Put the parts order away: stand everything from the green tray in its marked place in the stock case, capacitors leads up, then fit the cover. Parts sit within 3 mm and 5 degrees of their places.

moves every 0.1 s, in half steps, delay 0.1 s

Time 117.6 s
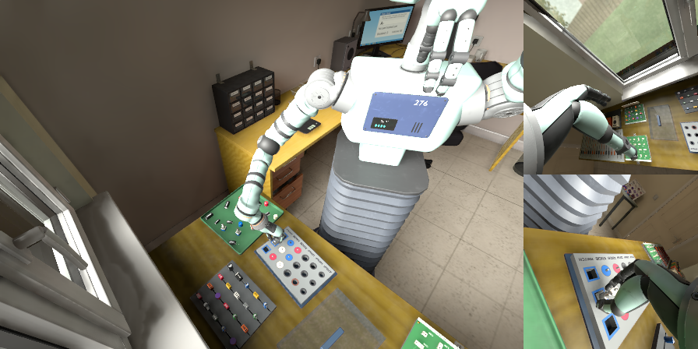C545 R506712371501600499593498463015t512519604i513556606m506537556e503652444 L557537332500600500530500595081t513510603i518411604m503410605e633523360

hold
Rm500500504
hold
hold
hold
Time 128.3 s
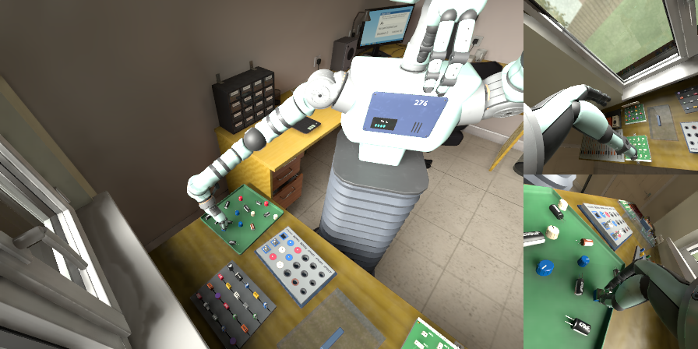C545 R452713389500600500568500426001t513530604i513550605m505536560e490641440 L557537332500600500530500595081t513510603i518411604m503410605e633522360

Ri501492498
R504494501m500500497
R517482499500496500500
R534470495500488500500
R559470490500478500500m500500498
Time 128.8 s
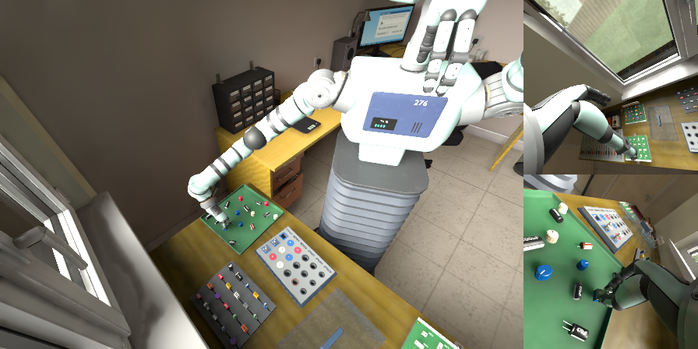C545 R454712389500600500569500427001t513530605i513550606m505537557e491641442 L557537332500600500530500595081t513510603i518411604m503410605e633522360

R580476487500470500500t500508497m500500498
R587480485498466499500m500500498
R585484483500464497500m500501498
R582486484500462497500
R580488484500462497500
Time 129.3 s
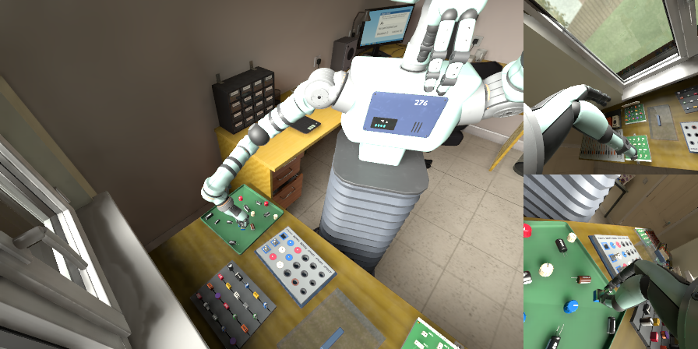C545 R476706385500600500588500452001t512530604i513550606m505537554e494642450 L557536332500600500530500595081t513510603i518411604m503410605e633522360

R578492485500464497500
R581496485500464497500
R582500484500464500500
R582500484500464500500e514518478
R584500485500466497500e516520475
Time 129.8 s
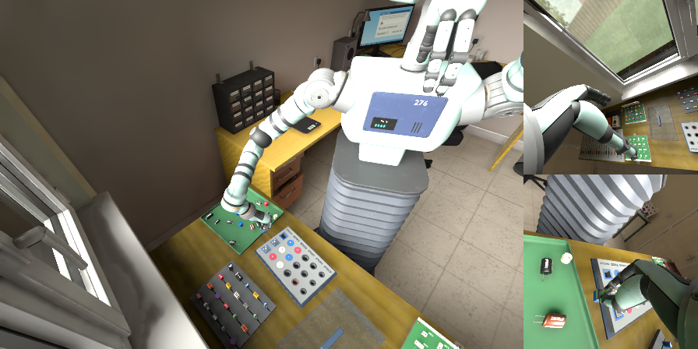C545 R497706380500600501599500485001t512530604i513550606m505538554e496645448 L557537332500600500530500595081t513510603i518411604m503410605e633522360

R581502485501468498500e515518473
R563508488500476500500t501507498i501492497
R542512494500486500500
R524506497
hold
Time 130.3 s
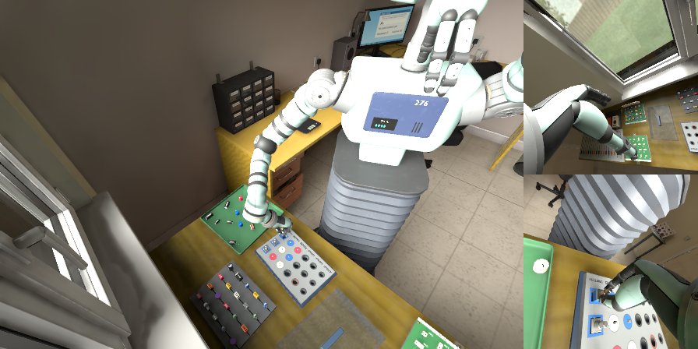C545 R514708377500600501600500508001t512530604i513549605m505538554e500650442 L557537332500600500530500595081t513510603i518411604m503410605e633522360

R502496501498500499500
hold
hold
hold
R502500501501500498500
R500502503501498496500
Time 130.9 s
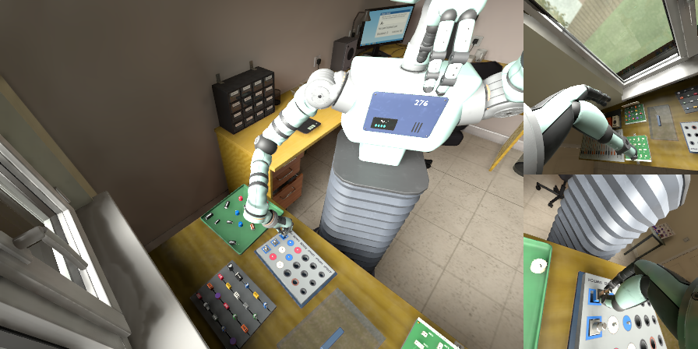C545 R514708377501600501600499508001t512530604i513549605m505538554e500650442 L557537332500600500530500595081t513510603i518411604m503410605e633522360

R500504503501498496500
R502506501
R504508501
R504508501
R502508501
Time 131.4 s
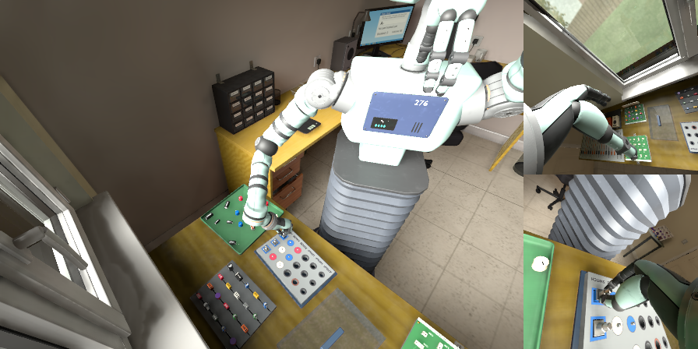C545 R514711377504600502600496509001t512530604i513549605m505538554e501650441 L557537332500600500530500595081t513510603i518411604m503410605e633522360

R502508501
R502504501
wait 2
R502498501t502506499i501495499
Rt500502500i500498500
Rt500499500i500501500
Rt500498500
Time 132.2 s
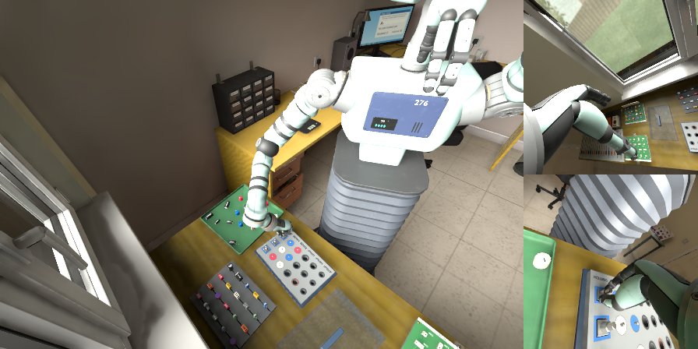C545 R514713377503600502600496509002t513529605i513550606m505538554e502651440 L557537332500600500530500595081t513510603i518411604m503410605e633522360

Ri500502499
R503492500t500497500i500502500
R502472501t500494500i500507500m500500502
R499452507t500489500i500511500m500501503
R481450528500498503500t500488500i499511500m500499505
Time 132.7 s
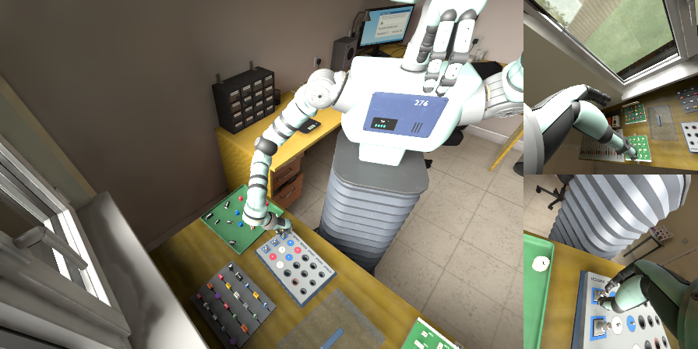C545 R514709377503600502600497509009t512524605i513555605m505538555e500650441 L557537332500600500530500595081t513510603i518411604m503410605e633522360

R459458551500496503500m500500504
R443474567500496500500i500504500m500499504e480468554
R434490577500494500500m500499504e489472556
R433498582499494502500
R434500580499494502500m500500502
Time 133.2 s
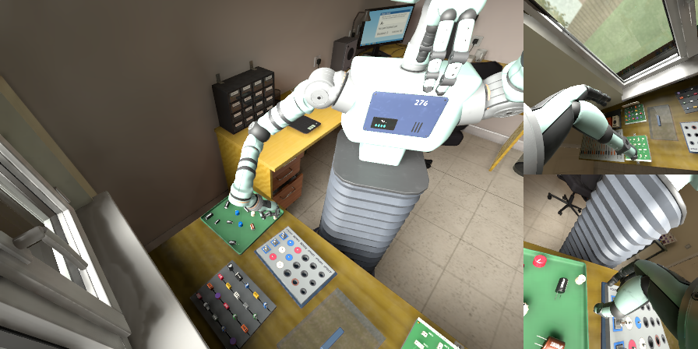C545 R500702394502600501599498513024t512514605i513565605m505536561e494642453 L557537332500600500530500595081t513510603i518411604m503410605e633522360

R432504579500494503500
R432508579500494503500
R434512580500494503500e502486528
R435514579500494503500e503492521
R439514574502494501500e501494511
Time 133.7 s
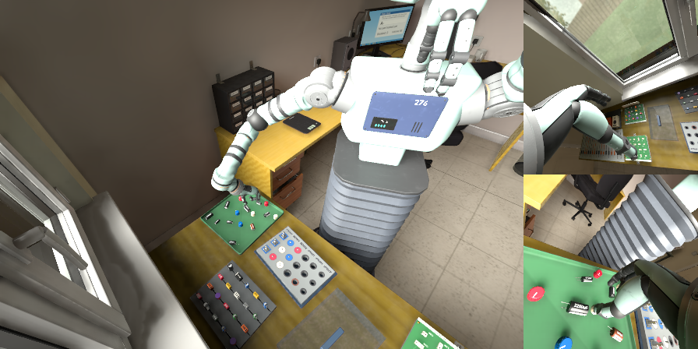C545 R480705416500600500598500518024t512514605i513565605m505537562e493635465 L557537332500600500530500595081t513510603i518411604m503410605e633522359

R446514567502496501500
R456512552
R470512535500498503500
R487506518
R498500506
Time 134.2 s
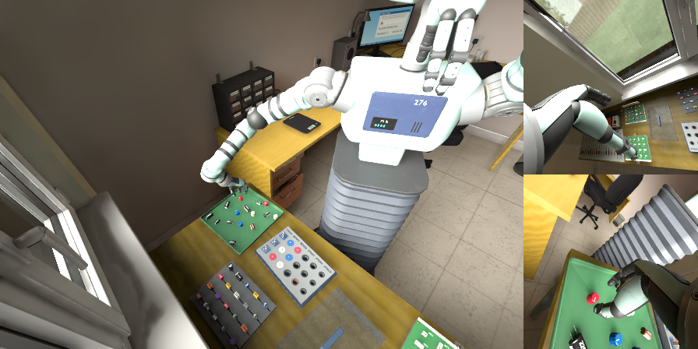C545 R468709430500600500598500521024t512514605i513565605m505537562e493634466 L557536332500600500530500595081t513510603i518411604m503410605e633522359

hold
hold
R506508500t501503500i500497500
R507518498t501506500i500495500
R504522498t500505500
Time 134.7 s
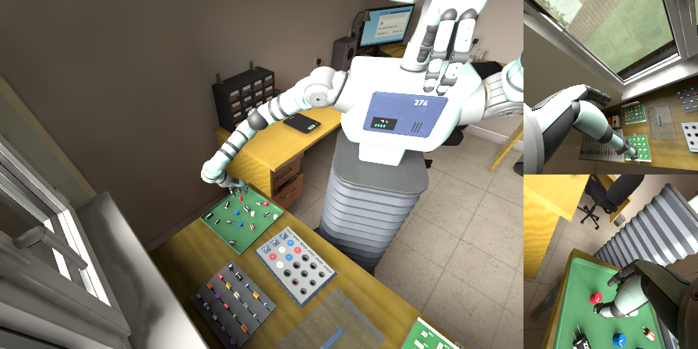C545 R468711430500600500598500521023t513515605i513564605m505537562e493635466 L557536332500600500530500595081t513510603i518411604m503410605e633522359

R503524500500498500500t500505500i500495500
R503518500t500505500i500495500
R503512500i500495500
Rt500505500i500495500
Rt500505500i500495500
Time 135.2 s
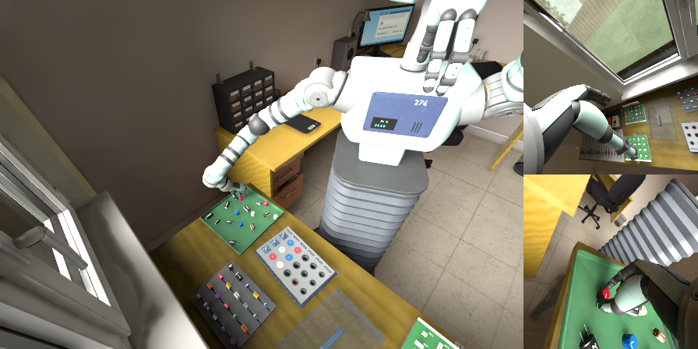C545 R468717430500600500598500522012t513522605i513556605m505537562e495639462 L557537332500600500530500595081t513510603i518411604m503410605e633522360

Rt500505500i500495500
Rt500505500i500495500
Rt500502499i500497499
Rt500506498i501494498m500500498
Rm500500497
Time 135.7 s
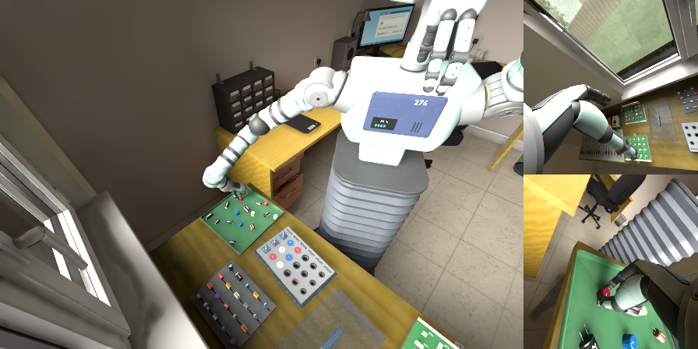C545 R468717430500600500598500522006t513526605i513553606m505537562e495639462 L557536332500600500530500595081t513510603i518411604m503410605e633522360

Rt500508498i501494498
Rm500500497
hold
R502494501
R502476501m500500497
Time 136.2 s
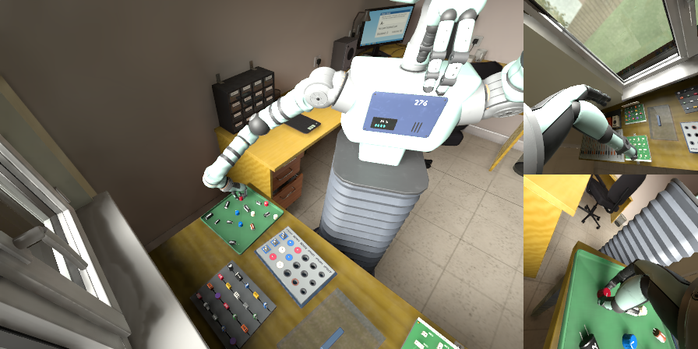C545 R468717430500600500598500522005t513526605i513552605m505537558e495639462 L557537332500600500530500595081t513510603i518411604m503410605e633522359

R507458495
R516450475
R526450448
R536462428
R543476413
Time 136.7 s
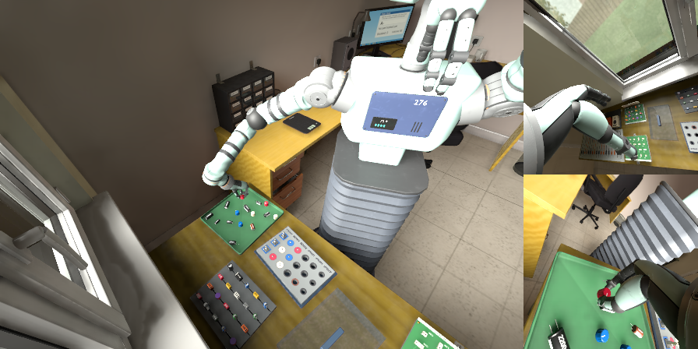C545 R472706422499600500598501522005t513526605i513552605m505537556e492634465 L557536332500600500530500595081t513510603i518411604m503410605e633522359

R544482409
R544484409e495520451
R546484410e499522446
R544484411
R544488411
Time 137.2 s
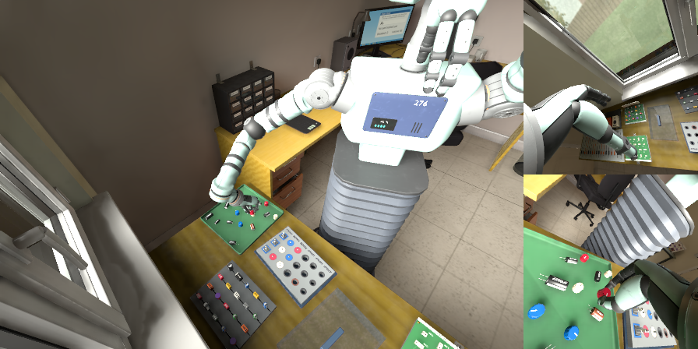C545 R484702397500600500598500522005t513526605i513552605m505537556e490637453 L557537332500600500530500595081t513510603i518411604m503410605e633523360

R546494410
R546496410
R546496410t502507499
R544498411
R543500413
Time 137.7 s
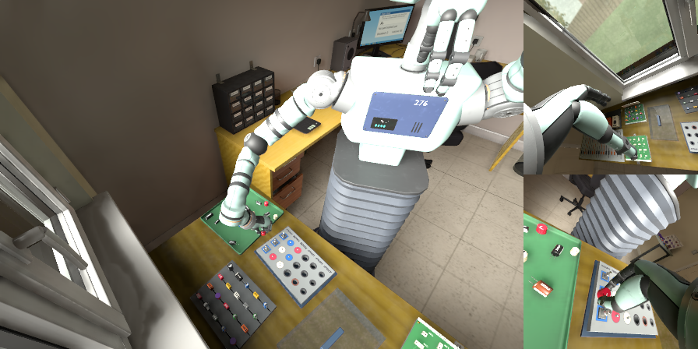C545 R496701371500600501598500522005t513526605i513552605m505537556e491641433 L557537332500600500530500595081t513510603i518411604m503410605e633522360

R537512426
R530524444
R519532469
R508532491
R503518500
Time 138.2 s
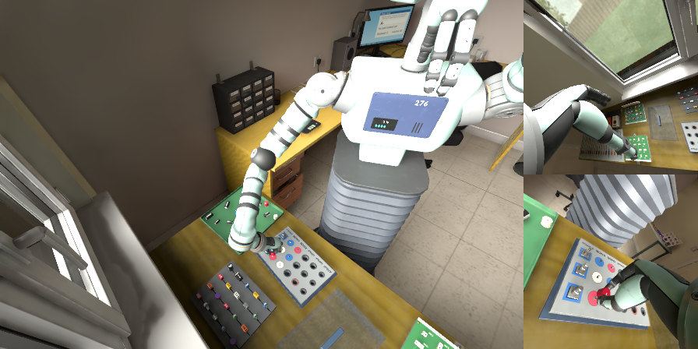C545 R503707356500600501598500522005t514527605i513552605m505537556e498645415 L557537332500600500530500595081t513510603i518411604m503410605e633522360

hold
hold
hold
hold
R502498501497500500500
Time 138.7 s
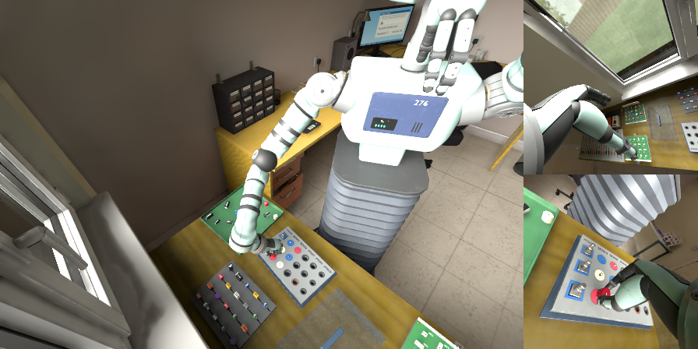C545 R503710356500600500598500522005t514527605i513552605m505537556e499646414 L557537332500600500530500595081t513510603i518411604m503410605e633522360

R502500501496500502500e507508504
R503504503
R503506503
R502508501
R502508501
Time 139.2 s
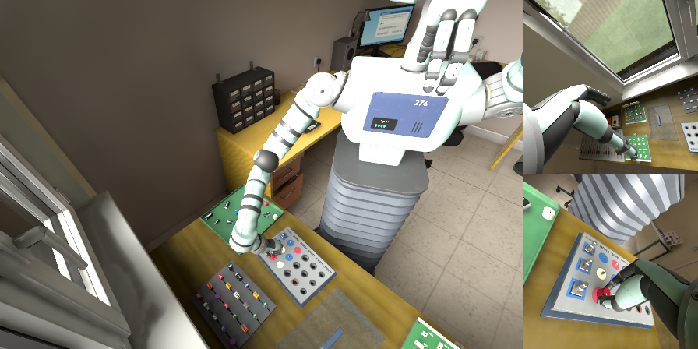C545 R503712356499600498598501522005t514526605i513552605m505537556e500647415 L557536332500600500530500595081t513510603i518411604m503410605e633522360

R503504503t500507498
hold
hold
Rt500506498i500495499
R502498501t500502499i500498499
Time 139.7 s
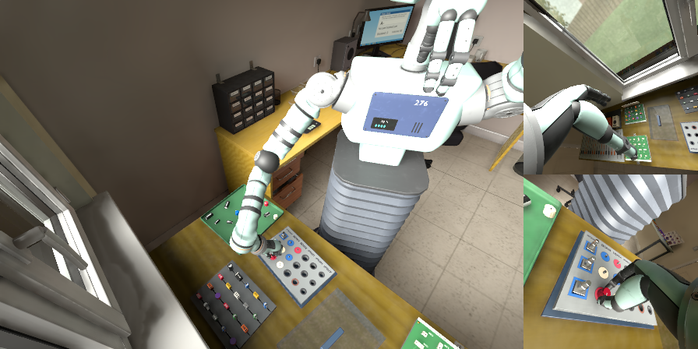C545 R503713356499600498598501522005t513527605i513552605m505537556e501647414 L557537332500600500530500595081t513510603i518411604m503410605e633522360

Rt500499500i500501500
R503496500
R503494500t500498500i500502500
R502490501t500497500i500502500
R499472507t500495500i500504500
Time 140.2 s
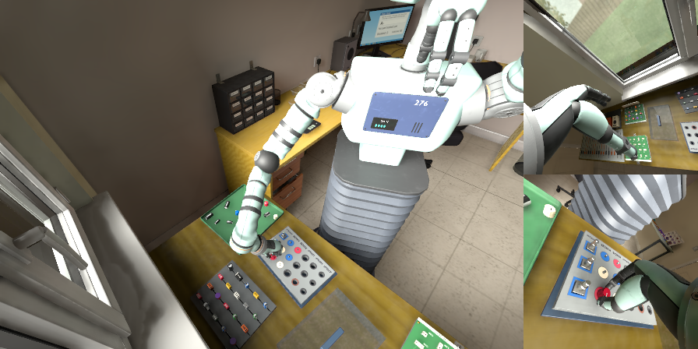C545 R503713356499600498598501522008t513525605i513554605m505537556e501647414 L557537332500600500530500595081t513510603i518411604m503410605e633522360

R493456515500498500500t500490500i500510500m500500502
R469460539500492500500t500490500
R447472565501488498500m500500505
R436484577501486498500t500497500m500500505
R434492580501484498500
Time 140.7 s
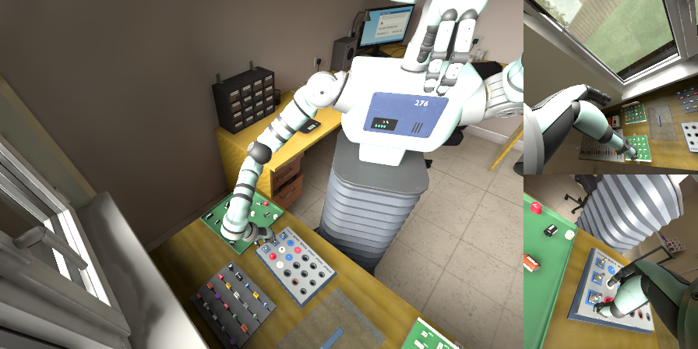C545 R494705366500600498596501528024t513514605i513564605m505537559e494644423 L557537332500600500530500595081t513510603i518411604m503410605e633522360

R433500582503484500500
R434508580503484500500m500500501
R438510576502484501500
R445512571502486501500e497498521
R458512556502490501500
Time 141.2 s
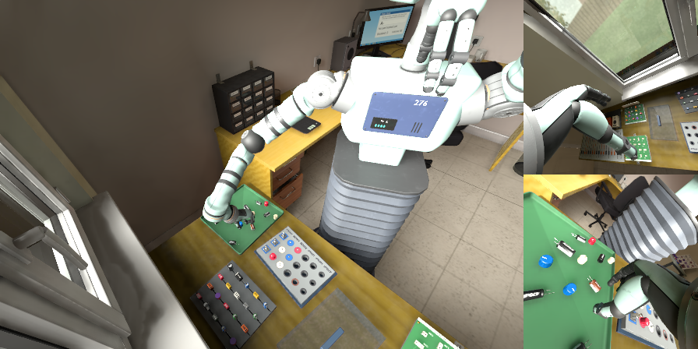C545 R475707388500600499591500542024t513513605i513565605m505537562e489639434 L557537332500600500530500595081t513510603i518411604m503410605e633522360

R472512539502494501500
R486506520
hold
hold
hold
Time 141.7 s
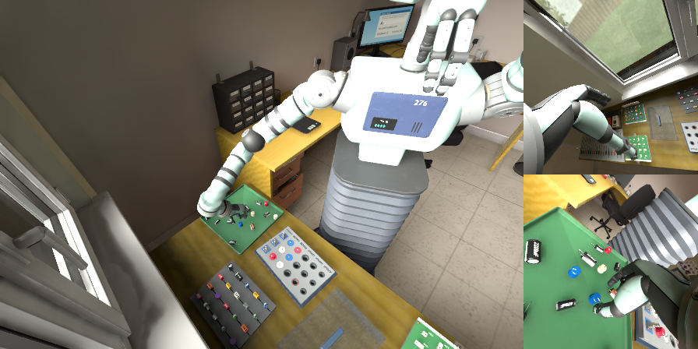C545 R469709395500600500589500546024t513513605i513565605m505537562e489639436 L557537332500600500530500595081t513510603i518411604m503410605e633522360

R504506501t500504499i500498500
R504518501t500506499i500495500
R503522500
R503522500t500504500i500495500
R503518503t500503500i500495500
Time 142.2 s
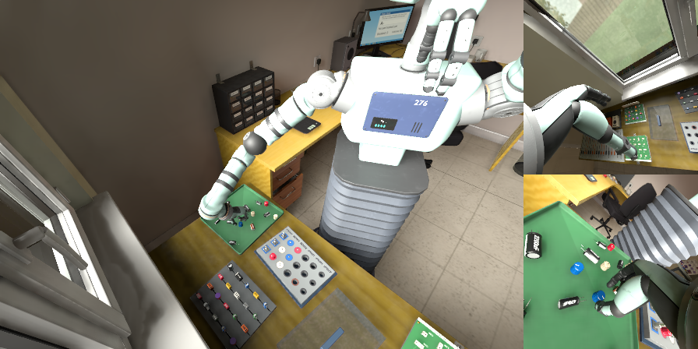C545 R470713395500600500589500546018t513518604i513561605m505537562e490641433 L557536332500600500530500595081t513510603i518411604m503410605e633522360

R503512503t500503500i500495500
R503504500t500503500i500495500
Rt500503500i500495500
Rt500503500i500495500
Rt499504500i500495500
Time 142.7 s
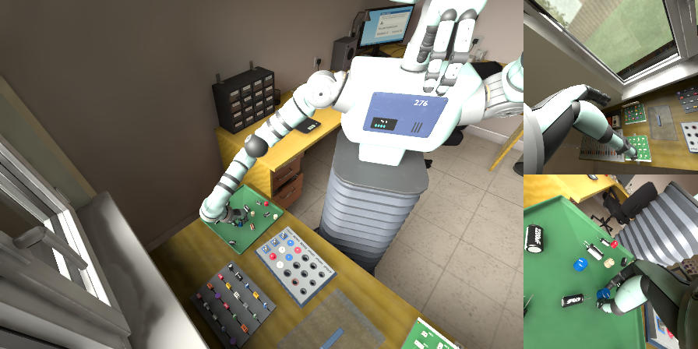C545 R470717394500600500589500546010t513523604i513553605m505537562e492642431 L557537332500600500530500595081t513510603i518411604m503410605e633522360

Ri500495500
Rt500501500i500498499
Rt501504499i501494498m500500498
Ri501495498m500500497
Rt501507498i501494498
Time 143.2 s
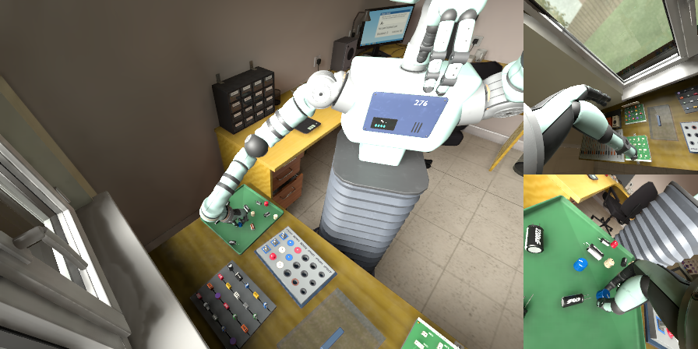C545 R470717395500600500589500546007t513524605i513550605m505537561e491642431 L557537332500600500530500595081t513510603i518411604m503410605e633522360

Rm500500497
R504492501i501495499
R508474499m500500497
R516456493
R545454481500502500500
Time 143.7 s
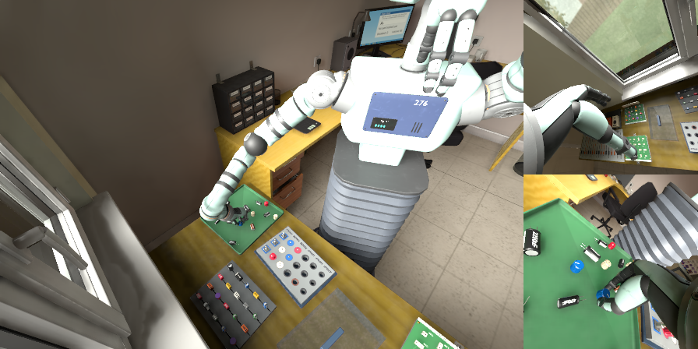C545 R471713394500600500589500546006t513525604i514551606m505537557e491641433 L557537332500600500530500595081t513510603i518411604m503410605e633522360

R575458467
R593464459500502500500
R599470455500504500500
R600476454500504497500e513516490
R600482454e520522480
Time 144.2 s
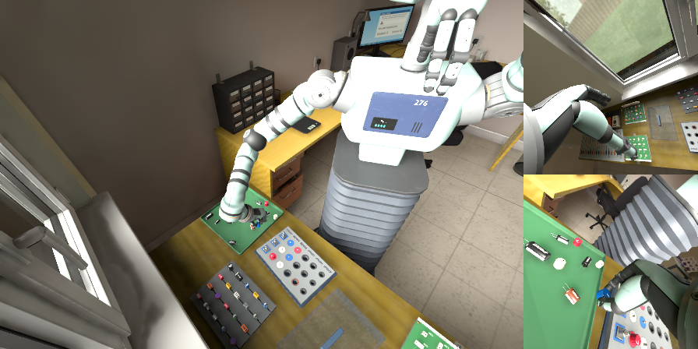C545 R492704384498600500590501544006t513525604i514551606m505537556e490640438 L557536332500600500530500595081t513510603i518411604m503410605e633522360

R600488454500504497500
R599492455
R590504459498502499500
R574518466498502499500
R544530482500502500500
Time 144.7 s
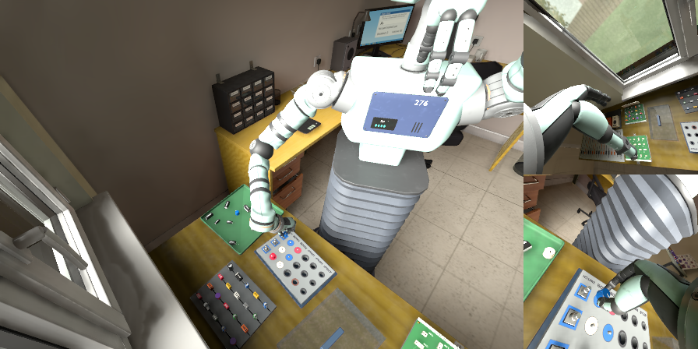C545 R516703373500600500591500542006t513525604i514551606m505537556e496647431 L557537332500600500530500595081t513510603i518411604m503410605e633522360

R516534493e529524491
R504522501
hold
hold
hold
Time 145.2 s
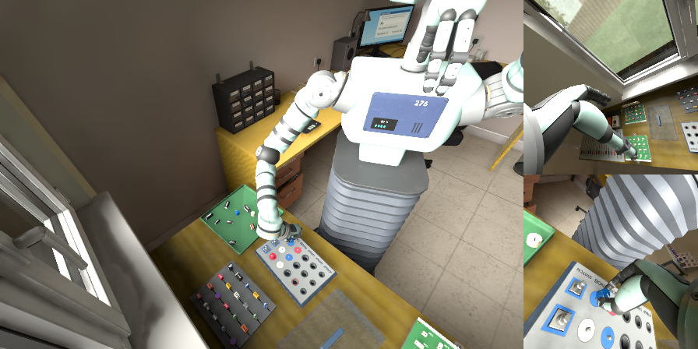C545 R521710370500600500591500541006t513525604i514551606m505537556e502651428 L557537332500600500530500595081t513510603i518411604m503410605e633523360

hold
R501498498
R500502497497500500500
R500504500
R500506503
R503508503
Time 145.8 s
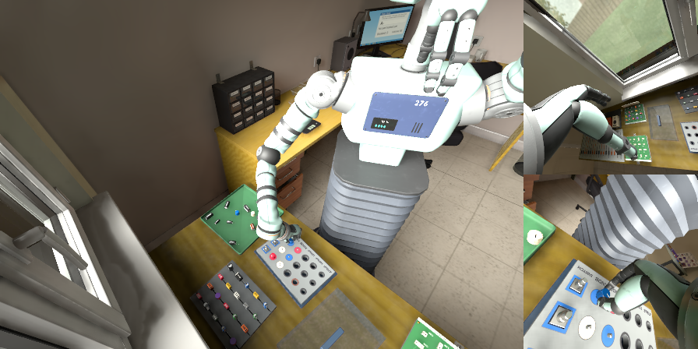C545 R521710370500600499591501541006t513525604i514551606m505537556e502652428 L557537332500600500530500595081t513510603i518411604m503410605e633523360

R503508503
R502504501t501505499i500493498m500500499
hold
hold
Rt501505499i501495498
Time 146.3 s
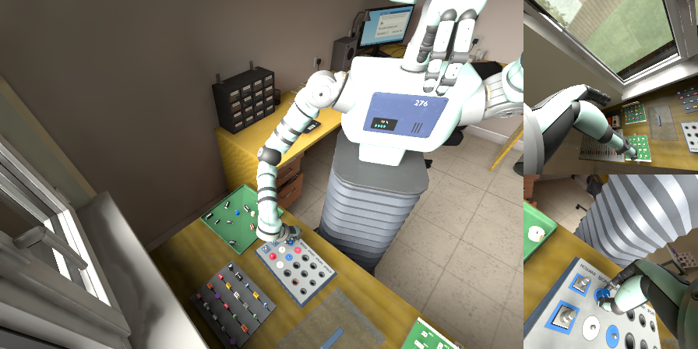C545 R521713370500600499591501541007t513524604i513550606m505537556e503652428 L557537332500600500530500595081t513510603i518411604m503410605e633523360

R502498501t500502500i500498500
Rt499500500i500501500
Rt500499500i500501500
R503496500t500498500i500502500
R502490501t500498500i500502500
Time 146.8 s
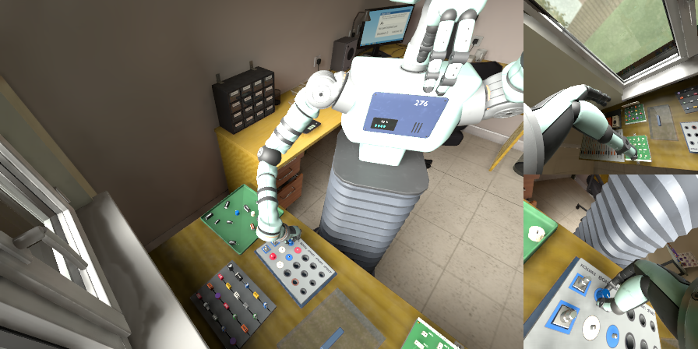C545 R521713370500600499591501541008t513523605i513551606m505537556e503652428 L557537332500600500530500595081t513510603i518411604m503410605e633523360

R503472503500498500500t500496500i499505500m500500501
R501454508500496500500t500490500i500512500m500500502
R489452535500488500500t500491500i500512500m500501503
R474462564500482500500t500495500m500501503
R466484586501478498500m500500504e475476563
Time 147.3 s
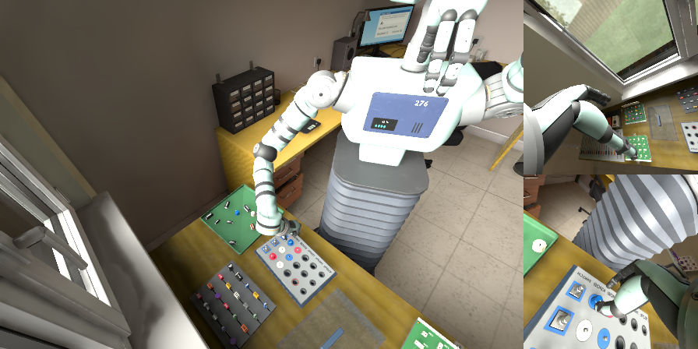C545 R521706371499600499590501544019t513516605i513559606m505537557e498649431 L557537332500600500530500595081t513510603i518411604m503410605e633523360

R463504595503474500500m500499504e488482566
R463516592503474500500e495486564
R467522582502478501500e502490557
R475520563502484501500e506496545
R484516544502490501500
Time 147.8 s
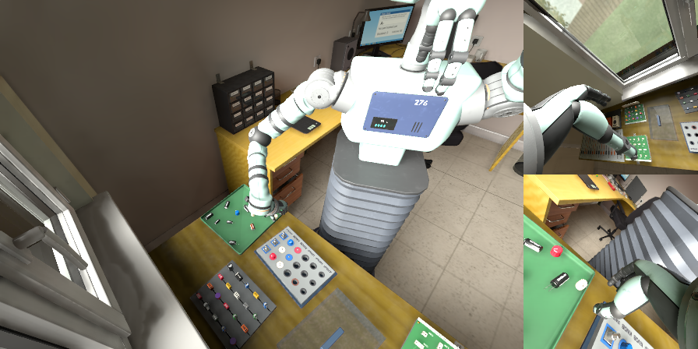C545 R511706395500600499578500562025t513513605i513565606m505537562e495644449 L557537332500600500530500595081t513510603i518411604m503410605e633522360

R493510523
hold
hold
hold
R503508503t500505500i500494500
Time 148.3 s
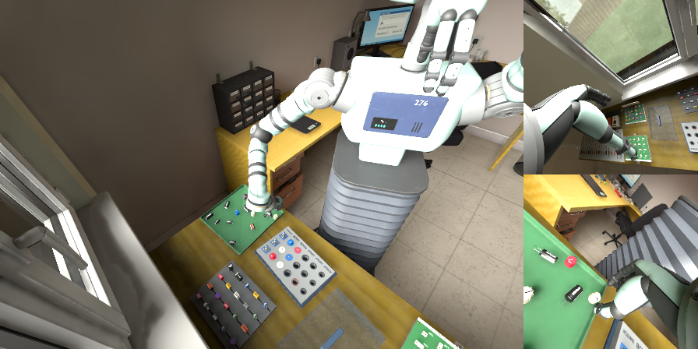C545 R507709403500600500574500567025t513513605i513565606m505537562e496644453 L557537332500600500530500595081t513510603i518411604m503410605e633522360

R505518504
R506522502t500505500i500493500
R504524501t500505500i500493500
R502518501500498500500i500493500
R503512500t499504500i500493500
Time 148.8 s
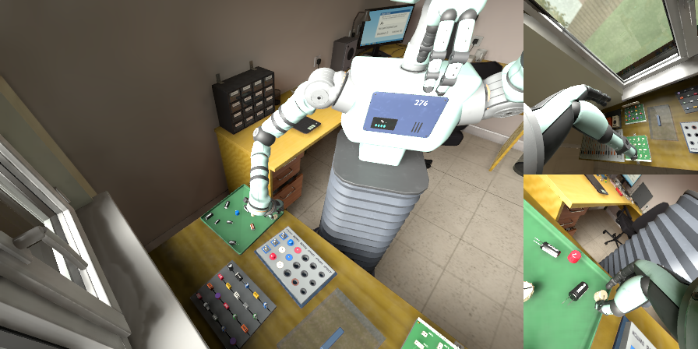C545 R508715403500600500574500567014t513520605i513557606m505537562e499647452 L557537332500600500530500595081t513510603i518411604m503410605e633522360

Rt499505500i500493500
R502500501t500505500i501493500
Rt500505500i501492500
Rt501503499i501494498
Rt501506498i501493497m500500497
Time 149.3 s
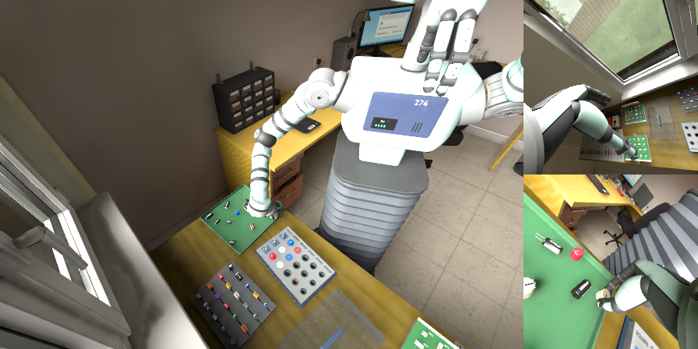C545 R507717403500600500574500568007t513523605i513550607m505537562e500648451 L557537332500600500530500595081t513510603i518411604m503410605e633522360

hold
Ri501495498
Rm500500497
hold
hold
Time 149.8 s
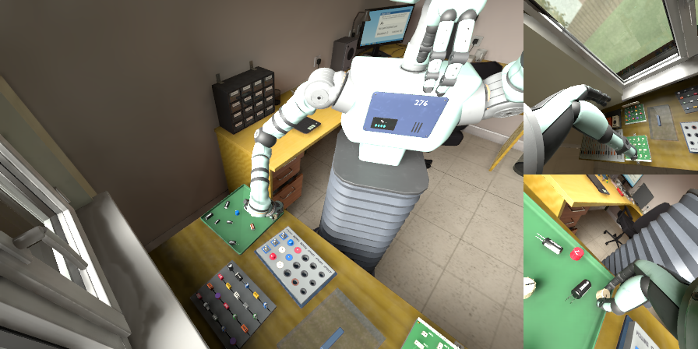C545 R507717403500600500574500568007t513523604i514549606m505537558e500648451 L557537332500600500530500595081t513510603i518411604m503410605e633522360

R503478490500504500500t500505499m500500498
R506460474500510500500
R509452447500518500500
R511450423500526500500e482494450
R513452408500532500500e488498443
